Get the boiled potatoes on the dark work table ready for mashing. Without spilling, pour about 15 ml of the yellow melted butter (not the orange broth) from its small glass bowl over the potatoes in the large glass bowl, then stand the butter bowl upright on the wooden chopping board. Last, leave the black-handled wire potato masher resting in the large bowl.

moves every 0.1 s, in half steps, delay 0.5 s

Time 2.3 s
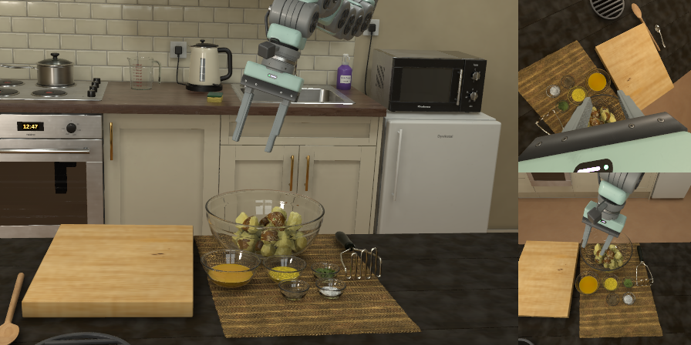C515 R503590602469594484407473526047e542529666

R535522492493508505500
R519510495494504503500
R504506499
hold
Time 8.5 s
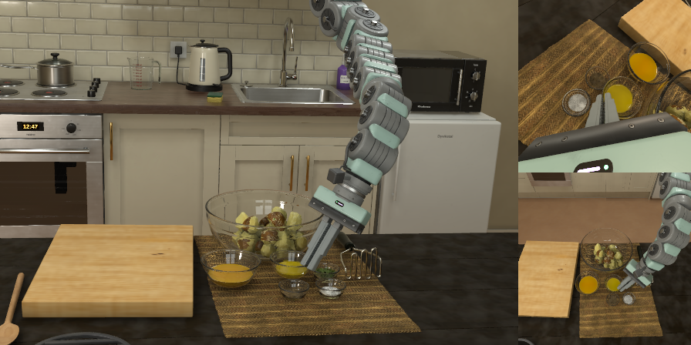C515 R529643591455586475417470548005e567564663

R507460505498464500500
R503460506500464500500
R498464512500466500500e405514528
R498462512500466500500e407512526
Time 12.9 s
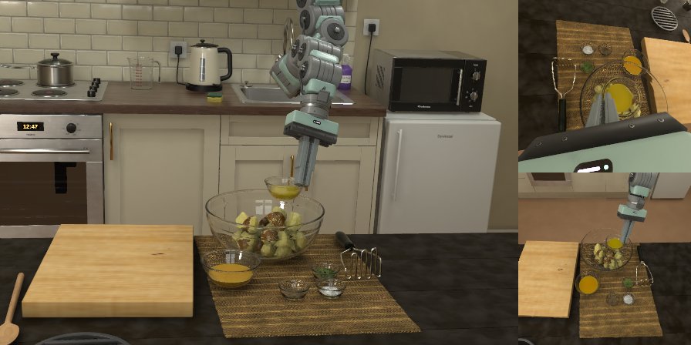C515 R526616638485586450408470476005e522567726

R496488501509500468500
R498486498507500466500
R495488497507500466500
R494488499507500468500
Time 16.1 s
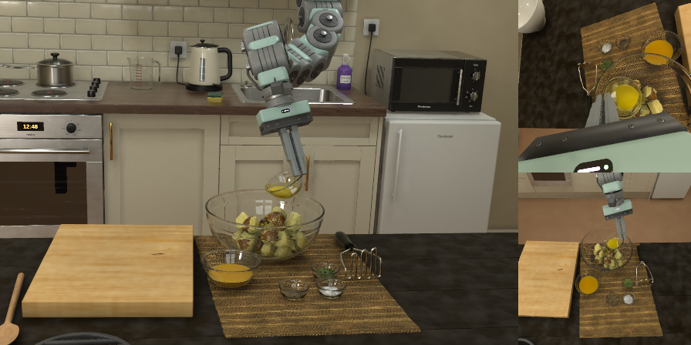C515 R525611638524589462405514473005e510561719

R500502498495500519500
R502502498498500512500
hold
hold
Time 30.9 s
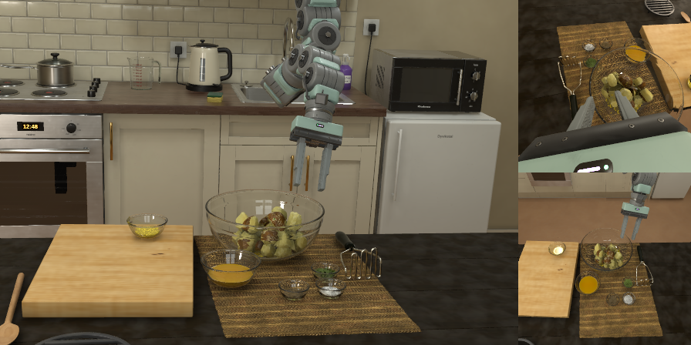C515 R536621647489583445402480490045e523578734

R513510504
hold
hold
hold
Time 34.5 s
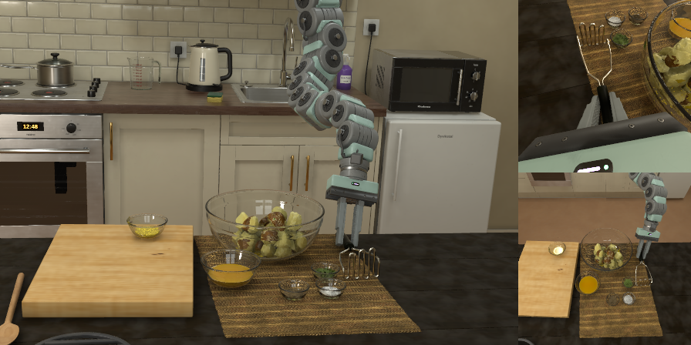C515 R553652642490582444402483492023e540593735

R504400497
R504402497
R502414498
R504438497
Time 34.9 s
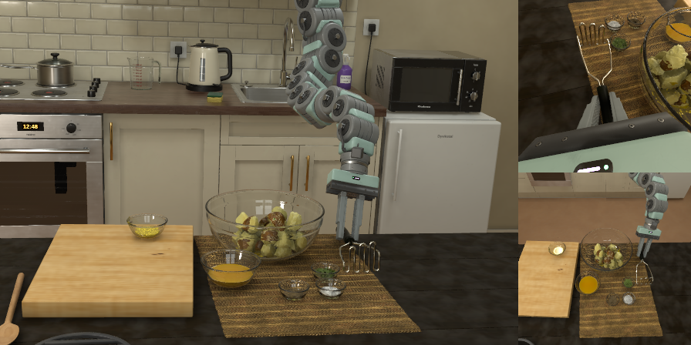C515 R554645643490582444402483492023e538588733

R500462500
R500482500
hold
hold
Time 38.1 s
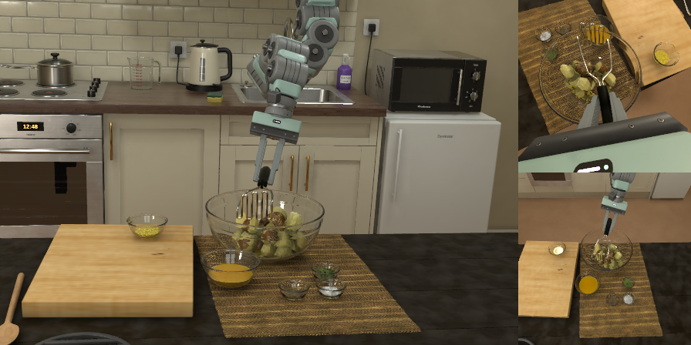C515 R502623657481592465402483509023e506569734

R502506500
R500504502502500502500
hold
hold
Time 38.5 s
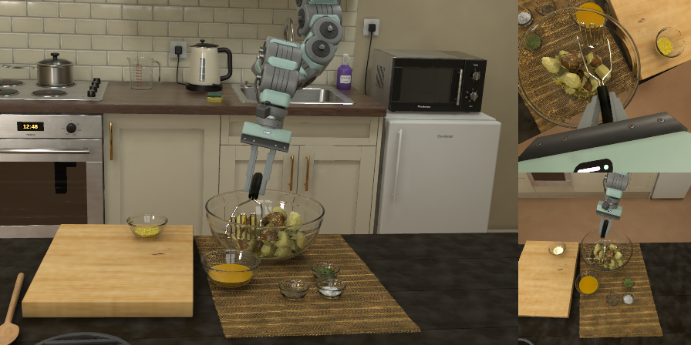C515 R500630658483596478402484508023e511568727

hold
hold
hold
R500502500500500500519
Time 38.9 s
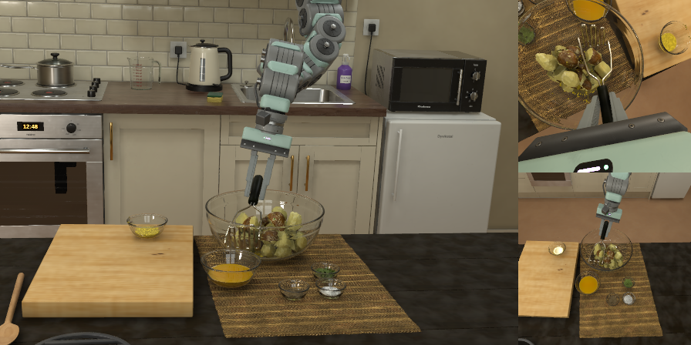C515 R500631658482597482402483507023e513568725

hold
hold
hold
hold
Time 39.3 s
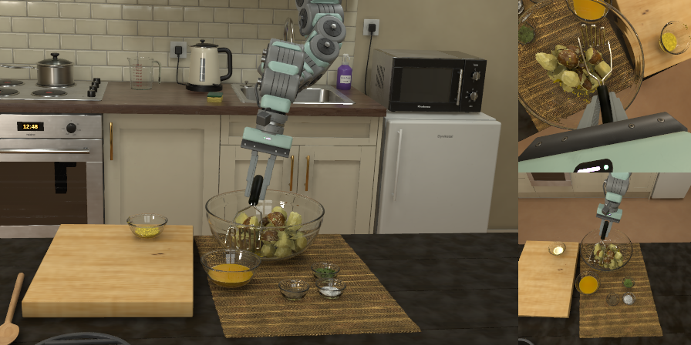C515 R500631658482597482402483507023e513568725

hold
R500498500
R500492502
R503484504
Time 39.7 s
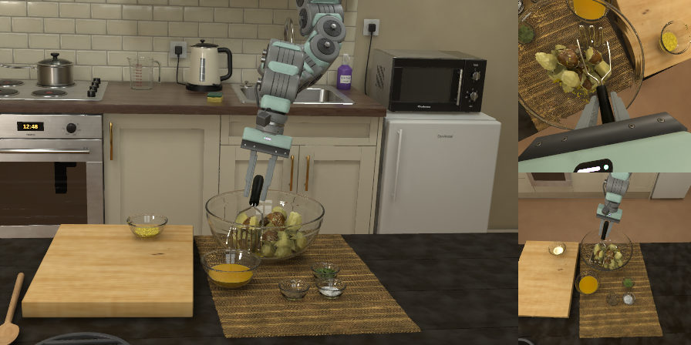C515 R500631658482597482402483507037e513568725

R505468505498500500500
R507452507496500503500
R508434509495500505500
R512422510491500510500
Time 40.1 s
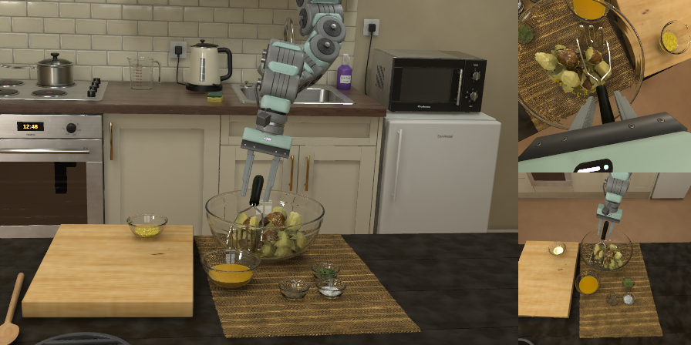C515 R500631658482597482402483507042e513568725

R508420509488500512500e485462519
R508426509488500512500
R505444505491500510500
R504464501493502505500
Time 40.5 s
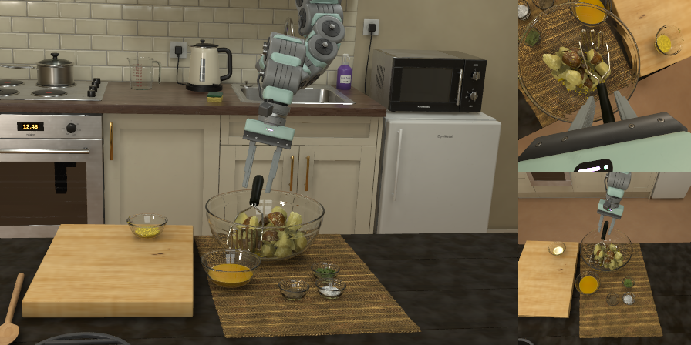C515 R502623659481596480402482507042e511564727

R502482500496500503500
hold
R500498500500500500500
hold
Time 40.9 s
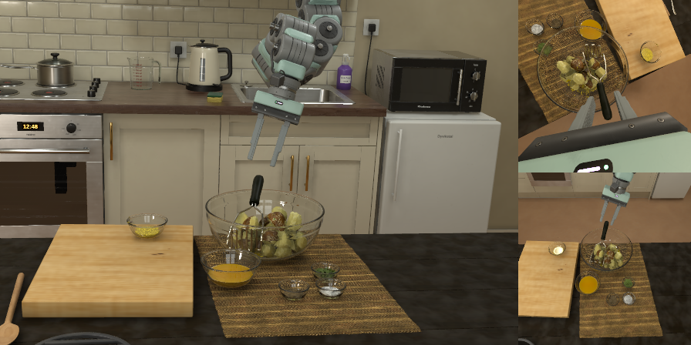C515 R504607661473592472404474509042e508557731

hold
hold
hold
hold
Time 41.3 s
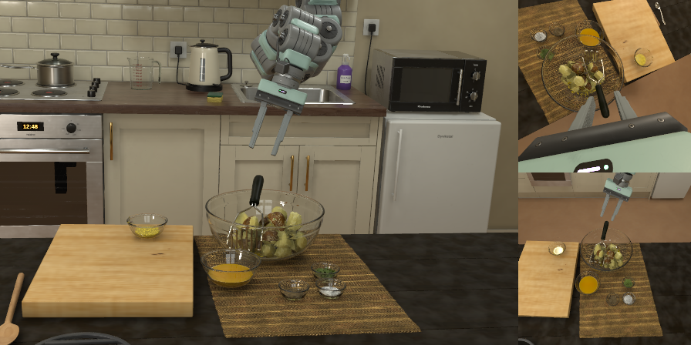C515 R504604661471591470404473509042e508556731

hold
hold
hold
hold
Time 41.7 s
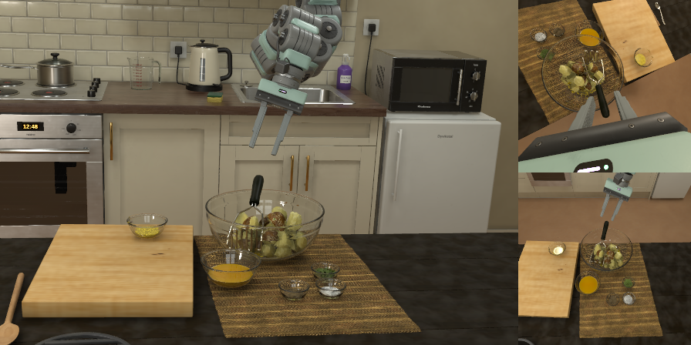C515 R504604661471591470404473510042e508556731

hold
hold
hold
hold
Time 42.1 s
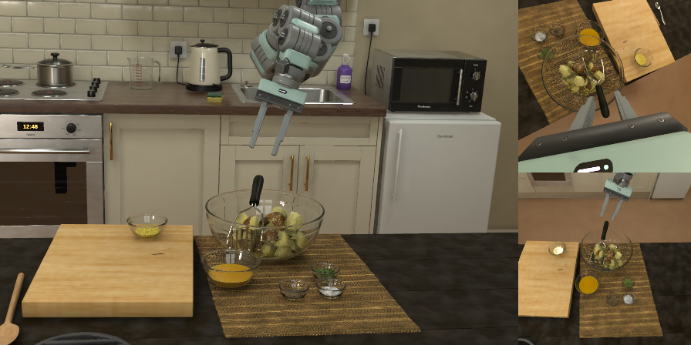C515 R504604661471591470404473510042e508556731

hold
hold
hold
hold
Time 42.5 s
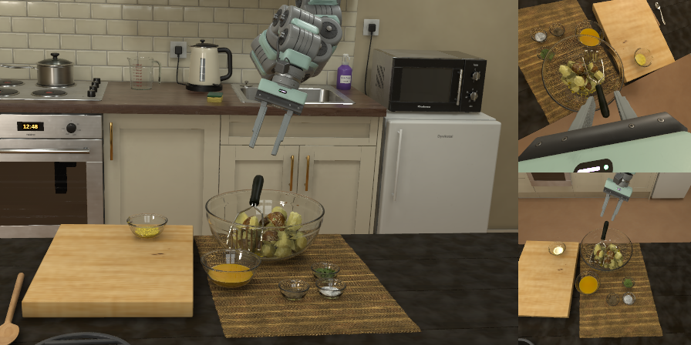C515 R504604661471591470404473510042e508556731

hold
hold
hold
hold
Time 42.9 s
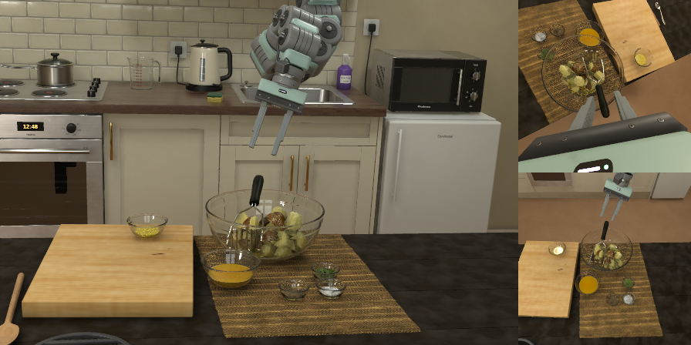C515 R504604661471591470404473510042e508556731

done
